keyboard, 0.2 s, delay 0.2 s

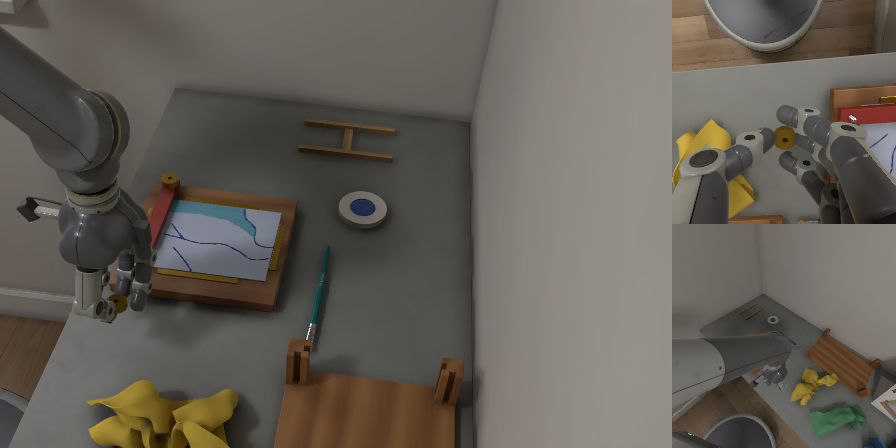R -248 822 695, 0 100 -1, 25 1 97, 21, tips 0 -22 175, 30 0 176, 0 23 179, -30 5 177. Base. Camera 905, 4 69 72, 100 -6 0

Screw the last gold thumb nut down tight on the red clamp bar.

> d3 w25 q21 x15
